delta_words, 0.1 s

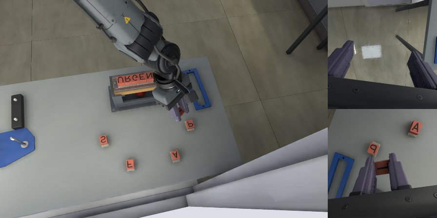R 79 610 249, 31 91 -29, -67 0 -74, 25. L 507 406 323, -7 99 -16, -100 -6 4, 94. Base. Camera 1536, 5 92 39, 100 -5 0

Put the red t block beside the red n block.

R left 11 up 13 away 20 ccw 9 close 25 L right 0 B500500500
